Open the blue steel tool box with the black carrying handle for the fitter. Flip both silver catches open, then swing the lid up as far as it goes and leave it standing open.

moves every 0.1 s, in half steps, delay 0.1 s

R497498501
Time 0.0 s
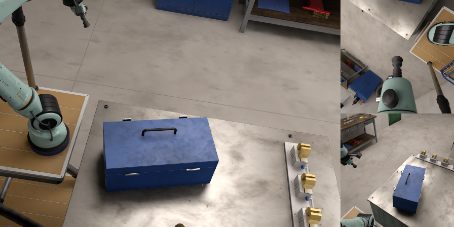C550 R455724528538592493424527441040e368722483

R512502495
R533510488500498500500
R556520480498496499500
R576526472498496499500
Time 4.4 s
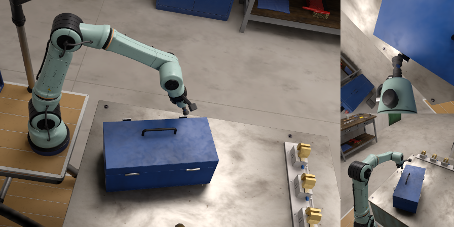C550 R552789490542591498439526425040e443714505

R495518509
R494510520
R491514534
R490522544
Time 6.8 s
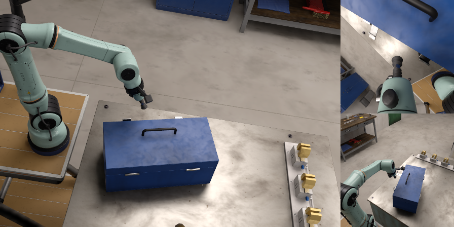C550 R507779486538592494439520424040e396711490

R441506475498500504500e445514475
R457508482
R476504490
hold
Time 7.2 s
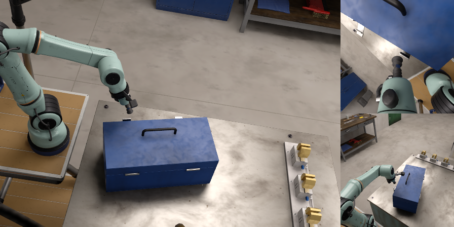C550 R497781481537593493438519424040e387714487

hold
hold
hold
R499524502
R499548502
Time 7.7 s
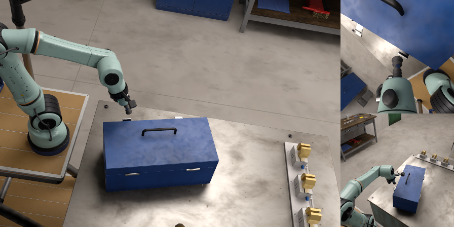C550 R497783481536593493438519424040e388714487

R497546501
R496534503
R497520510
R494510520
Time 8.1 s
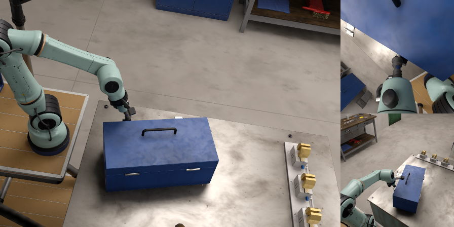C550 R497791482536593493438519424040e390713488

R491512534
R490522544
R491532543
R492538536
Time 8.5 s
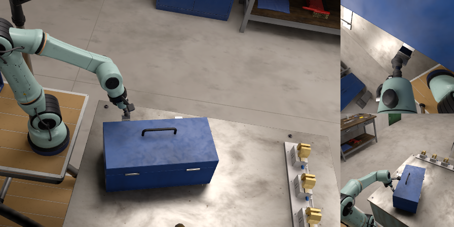C550 R496796490536593493438519424040e391713490

R492542528
R494544520
R496536512e521494529
R497526505498500499500e517494550
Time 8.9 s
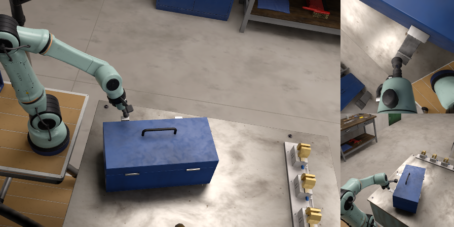C550 R495805495536593493438519424040e395711494

R499502502492502498500e502498548
R503470504481506497500
R509454505467512494500
R513454505456518493500
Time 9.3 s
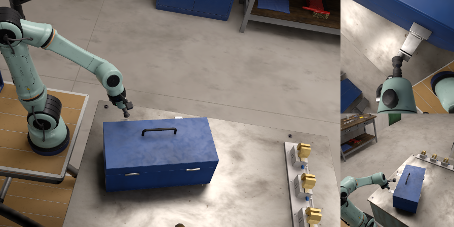C550 R496801495538590478435509425040e394712502

R520458506453520491500
R528460506451518490500
R537468504450518492500
R541474504450518492500
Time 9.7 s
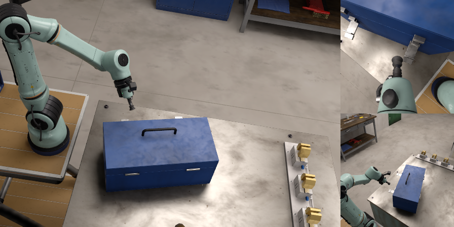C550 R502793496537572441424486436040e403710506

R545482501451518490500
R547488498451520490500
R547496493450520492500
R545504488450518492500
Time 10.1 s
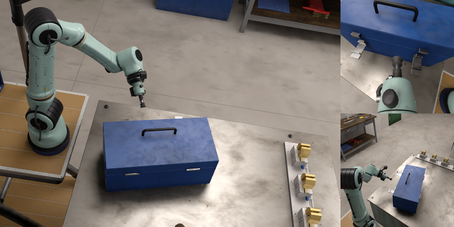C550 R513790496530542414415471456040e431711502

R541508483453518491500
R533512477455518492500
R522514475460516495500
R513514475466512496500
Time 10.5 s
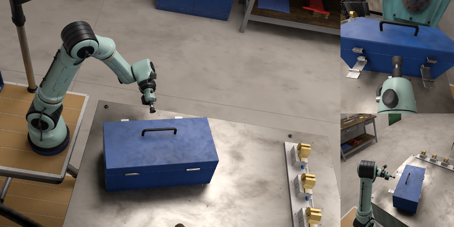C550 R521792491520510402409465478040e457719500

R504510484479508498500
hold
R496498498
hold
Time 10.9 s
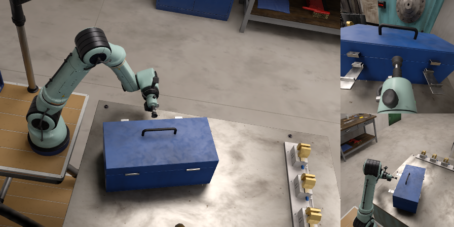C550 R522794489517500401408465484040e463722500

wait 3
R496498498
hold
R498498499
hold
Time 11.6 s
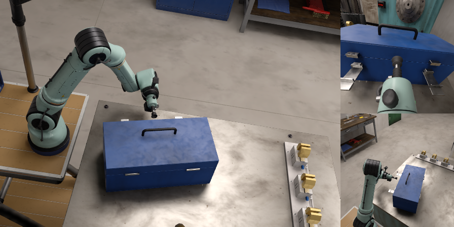C550 R522794489517500401408464484040e463722500

hold
R499498484500500500460e493496510
R502500467e487494511
R503500470
R501498476
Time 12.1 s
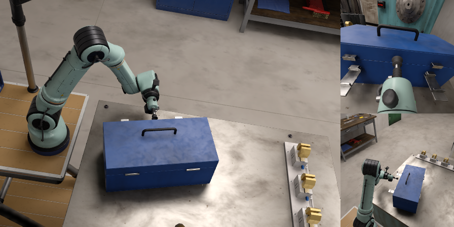C550 R522794484516500401408464485040e461721501

R500498482
R498498490
R498498495
R498496495
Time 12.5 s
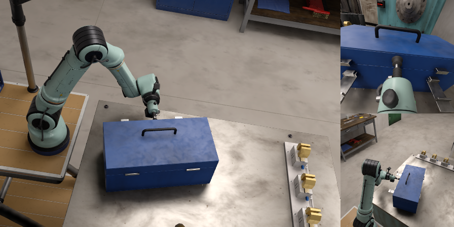C550 R523794482517500401408464484000e461721500

R499490497504500500500
R499480497511500501500
R499466493517500502500
R499454488523500503500
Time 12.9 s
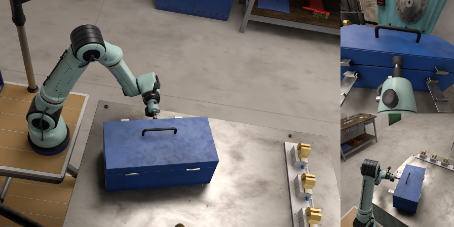C550 R523791481516506402408464483000e455718500

R501448485528500503500
R499450484528500503500
R499468488517500502500
hold
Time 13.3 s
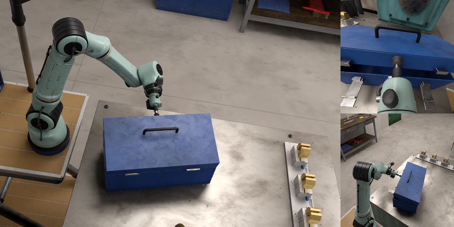C550 R524782478516525405409466476000e442713499

hold
hold
R498478490512500502500
R501456480525500504500
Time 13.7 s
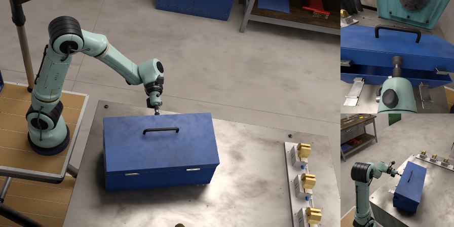C550 R524780478516529406410466474000e439713500

R503446470533500506500
R504442463536500505500
R504442459537502506500
R505444457537502506500
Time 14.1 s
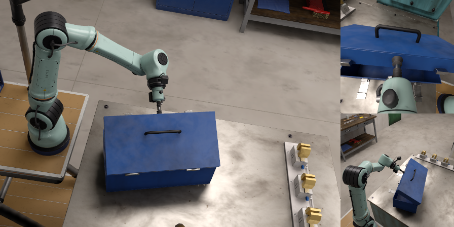C550 R525768470514554417411470466000e428711500

R506448454537500506500
R507452449536500505500
R508456447536500505500
R507460445537500506500
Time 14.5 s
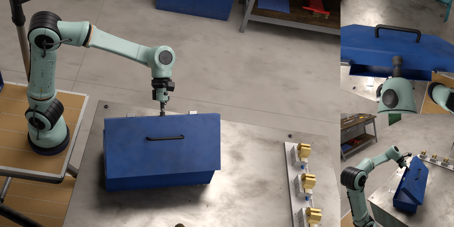C550 R527758460511576436412477458000e427710498

R509466441536500505500
R510470439536500505500
R509474437537502506500
R510480435537502506500
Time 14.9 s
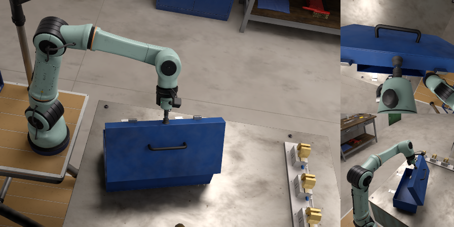C550 R529751446506592461413486453000e435712493

R510484435536500505500
R511490433536500505500
R511496433537500506500
R510500435537500506500
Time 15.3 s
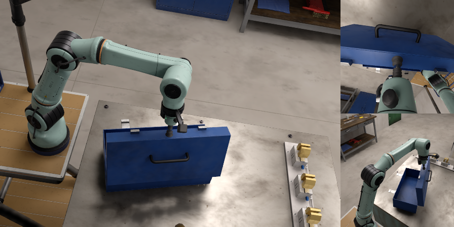C550 R531749432502599489414496450000e448717481

R510506439533502506500
R508508443531502505500
R506510455525502504500
R503508468518500505500
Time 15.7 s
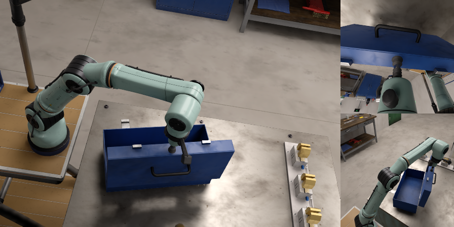C550 R533750419498599513414505450000e461727466

R501504485510500503500
hold
hold
R498502504498502499530
